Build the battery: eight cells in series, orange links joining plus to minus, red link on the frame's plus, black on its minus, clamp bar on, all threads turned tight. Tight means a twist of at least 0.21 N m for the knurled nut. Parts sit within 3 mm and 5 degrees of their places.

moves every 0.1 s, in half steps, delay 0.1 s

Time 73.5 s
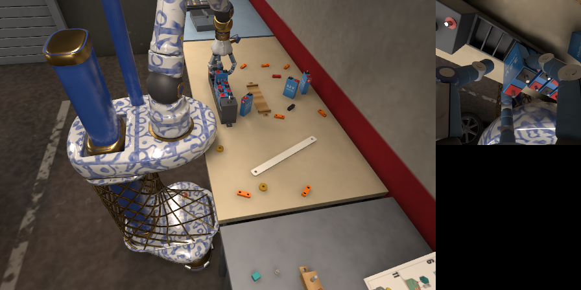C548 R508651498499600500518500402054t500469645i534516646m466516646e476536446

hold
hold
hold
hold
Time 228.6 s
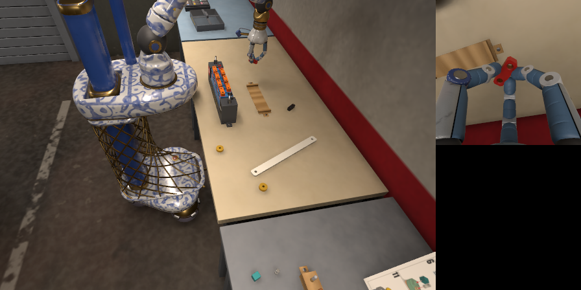C548 R546654530497600496564505576012t500481646i508508644m491508644e490547505

R397460467496556507500i496493497m505494497
R397466467498554508500
R405474469498550506500
R414484474498546506500
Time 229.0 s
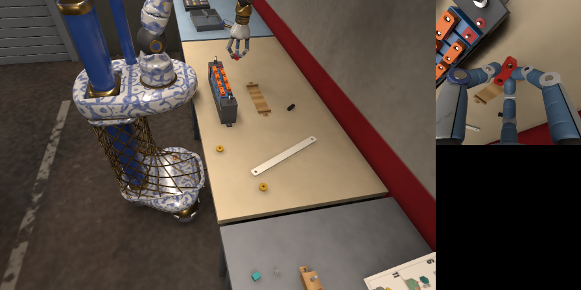C548 R524647524493600497589508544012t500480647i508508644m491508644e472536500

R431500479498536506500
R452512486498526506500
R473518492499516504500
R489518497
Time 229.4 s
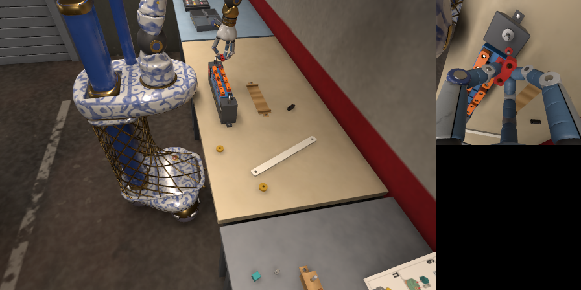C548 R510647520489599499597511521012t500480647i508508644m491508644e461531496

R496512499i497493497m503493497
hold
hold
hold
R502508501499502498500
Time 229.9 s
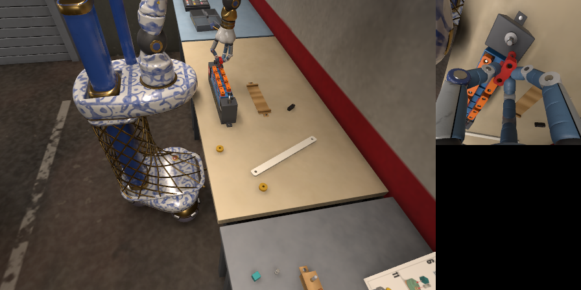C548 R509649519489599499597511519012t500480647i508507644m491507644e462532496

R499518502
R499524502499502498500
R500524500499502498500
R501520498
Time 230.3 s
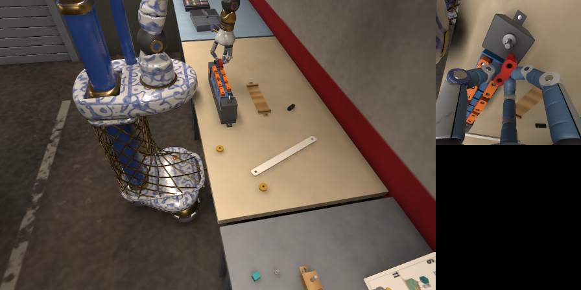C548 R509653520490600498598510518012t500480647i508507644m491507644e464532498

R500514500
R500508500
hold
hold
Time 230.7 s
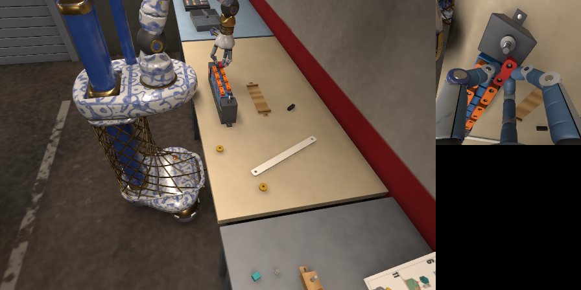C548 R510656520491600498598509518012t500480647i508507644m491507644e466533499

hold
R500502500t500505498i499496499m502496499
Rt500501500i499500500m501500500
Rt500499500i501501500m499500500
R500500500t500499500i502501500m498501500
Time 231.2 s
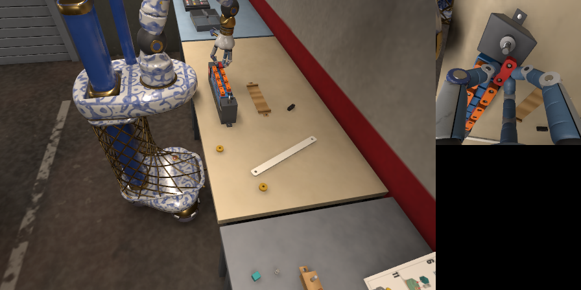C548 R510657520491600498598509518013t500479647i508508645m491508645e466533499

Rt500498500i503501500m497501500
R500498500t500498500i503501500m497501500
R502488499t500496499i503501500m497501500
R505476497500502500500t500499500i505502501m495502501
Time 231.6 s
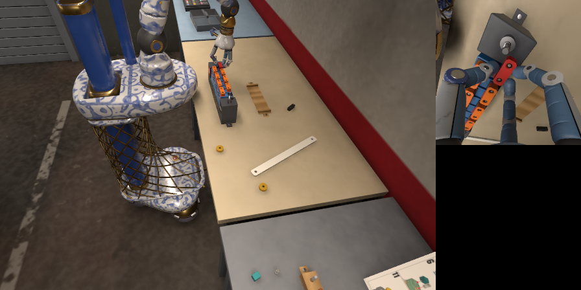C548 R510656520491600498598509518019t500476647i511509645m488509644e466533499

R515462492498506499500t500494500i511504502m490504502
R530454484499510498500t500497500m490504502
R550464471499516498500i508503501
R570478463499522498500
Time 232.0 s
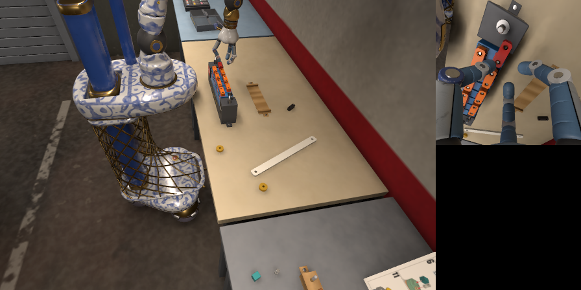C548 R515648517492600498599508512035t500472647i521513646m479513646e463532496

R587496455499528498500m498501500
R597510450499532498500
R597520448499532496500
R595528449497532495500m499500500
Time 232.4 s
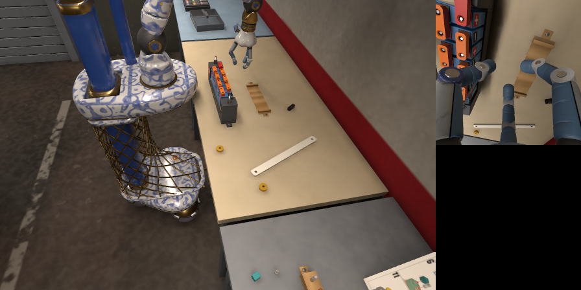C548 R534648507493600499599507490039t500472647i524514647m477514646e473535497

R597534448497532495500
R597538450499532496500
R597540450500532494500
R595540449500532494500
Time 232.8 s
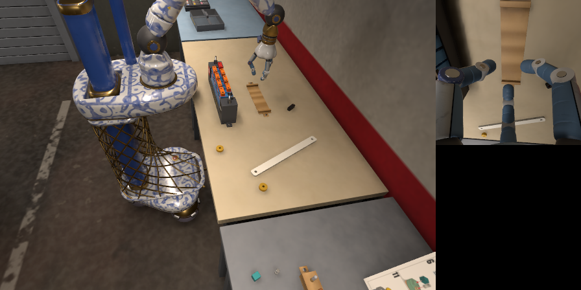C548 R555655495495600499594505466040t500472647i524514647m476514647e489545497

R592538450499532496500
R592538450499532496500
R590538450500530494500
R585538453500528494500
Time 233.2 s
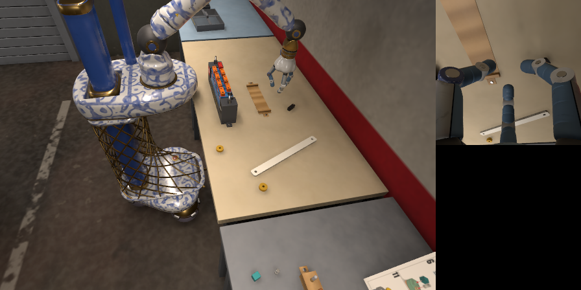C548 R575663484496600499583502444040t500472647i524514647m476514647e505559494

R572532463499524496500
R556524473501520496500
R537516480501514496500
R522510488
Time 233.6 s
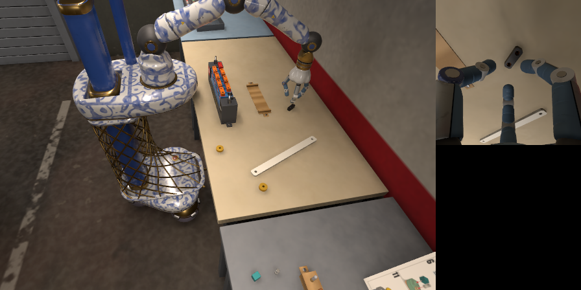C548 R590669476498600500573501431040t500472647i524514647m476514647e516575489

R510504495499502498500
hold
hold
R500508500
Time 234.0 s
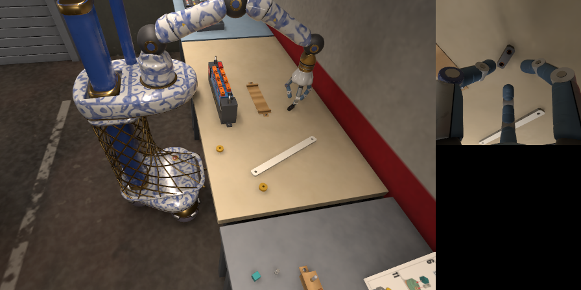C548 R592670475499600499572500430040t500472647i524514647m476514647e518578488

R500518500
R500532500
R500542500
R500540500
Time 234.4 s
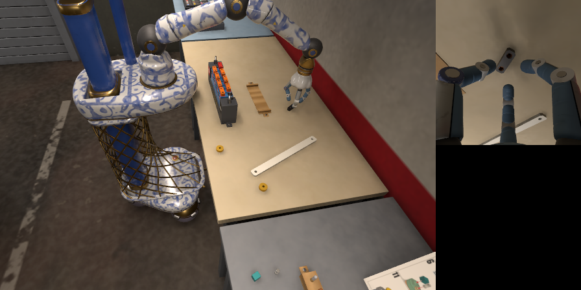C548 R592675475499600499572500430040t500472647i524514647m476514647e518580488

R500532500t500503500i498498500m502499500
R500522500t500505500i496497500m504498500
R500514500t500505500
R500506500t500505500i496498500m504498500
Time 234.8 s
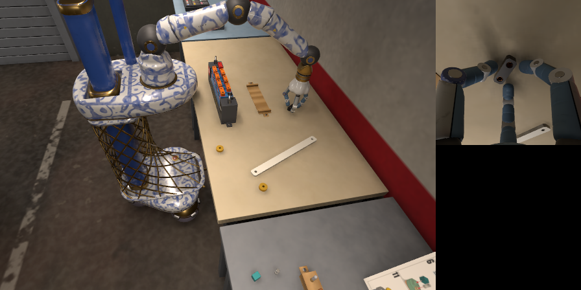C548 R592682475499600499572500430033t500476647i521512647m478513647e520584488

Rt500505500i496498500m504497500
Rt500505500i496498500m504497500
R500500500t500505500i496497500m504497500
Rt500500499i500499500m505497500
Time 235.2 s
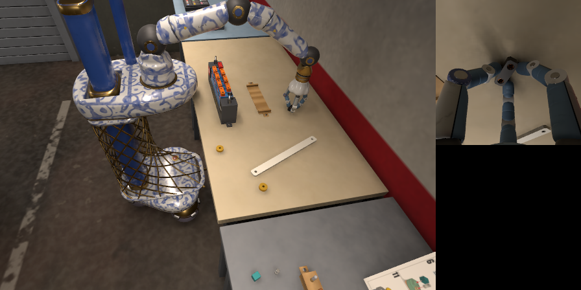C548 R592682475499600499572500430024t500481647i518510647m482510647e520585488

Rt500504498i496497498m504498498
Rt500507497i492495496m507496496
Rt500511495i489493494m508494494
R500498500t500510496i492494496m507494496
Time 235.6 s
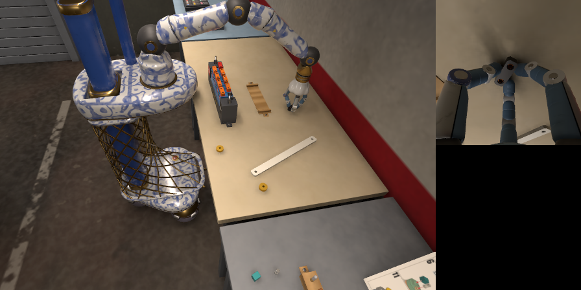C548 R592682475499600499572500430019t500481647i514509646m486510646e520585488

R498486499t500510496m505494497
R490472499502496501500i494494496m507494496
R470454495502488501500
R448440493502480501500
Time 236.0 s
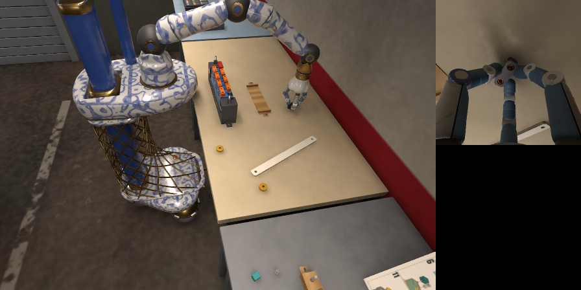C548 R590678475499600500573500432016t500482646i511509645m488509644e519582488

R424432490501472502500i495494497m504494497e449406501
R408434487503464505500e438406498
R398440484503460505500
R395444481502460507500
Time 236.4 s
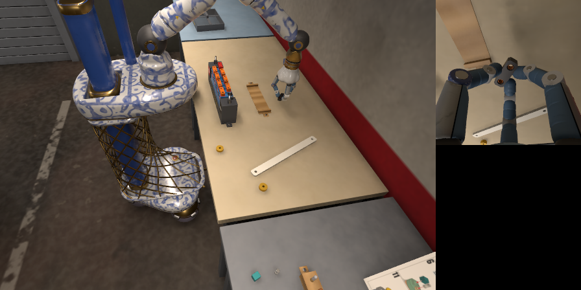C548 R573664472498600501587502451015t500482647i511509644m489509644e508562488

R391446482502458507500
R391448482500458506500
R389452481500458508500
R389456481500458508500
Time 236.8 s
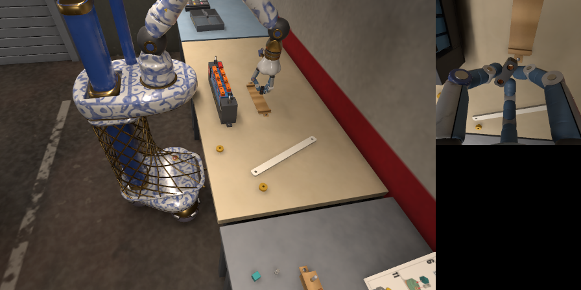C548 R549653468495600501598505480015t500482647i511509644m489509644e490545484

R395464481500460508500
R401472483500462508500
R421490487500470506500
R438506490500478506500
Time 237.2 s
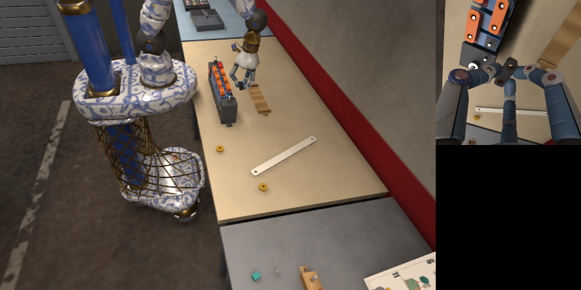C548 R526646465491600499599509509015t500482647i511509644m489509644e472534483

R464516493499486504500
R486518498499494502500
R496512499
R498504499499500502500
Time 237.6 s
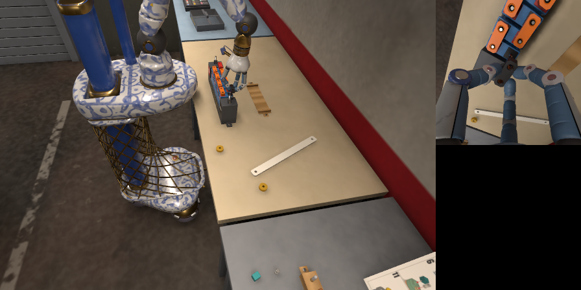C548 R519649464489599499598511518015t500482647i511509644m489509644e468533482

hold
hold
R500508500502500501500
R500518500502498499500
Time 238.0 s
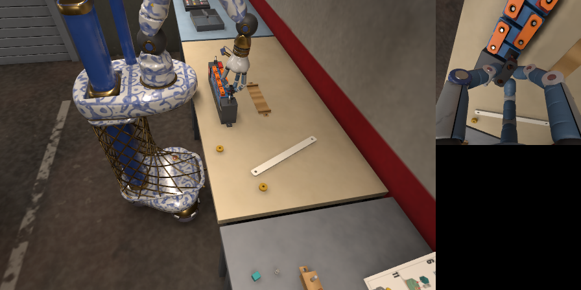C548 R519650464489599498598511518015t500482647i511509644m489509644e468533482

R500524500502498499500
R498522499
R498518499
R500514500
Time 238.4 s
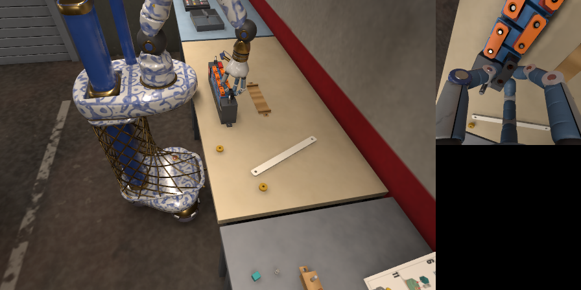C548 R519655464489599500598511519015t500482647i511509644m489509644e471534482

R500508500
hold
hold
hold
R500500500t500508497i496495498m503495498
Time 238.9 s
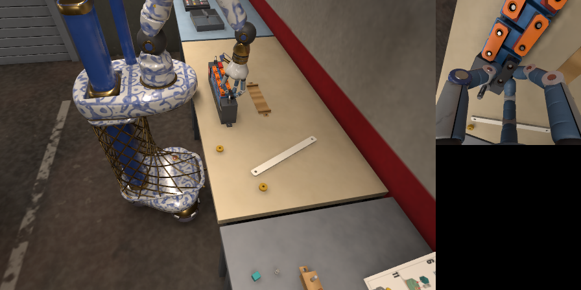C548 R519656464489599500598511519015t500482647i511509644m489509644e473535481

R500502500t500503498i502498500m498498500
Rt500497500i508501502m493501502
Rt500495500i509502502m491503502
Rt500496500i509503502m491503502
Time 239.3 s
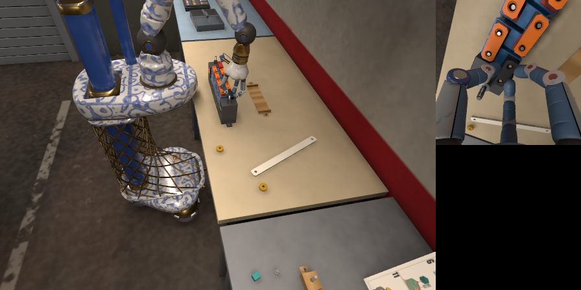C548 R519657464489599500598511519021t500479647i515510645m486510645e473535481

R500498500i507503502
R500488500i506502501m498500501
R500476500i502501500
R500470500i499500500
